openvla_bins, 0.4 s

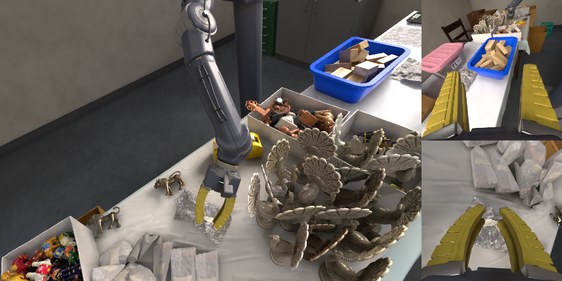R -7 225 597, -29 95 13, -95 -30 1, 27. L 755 -659 980, -38 87 -32, -85 -18 49, 110. Camera 613, -15 -68 -71

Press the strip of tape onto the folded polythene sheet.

128 132 132 128 128 128 61 128 128 128 128 128 128 255
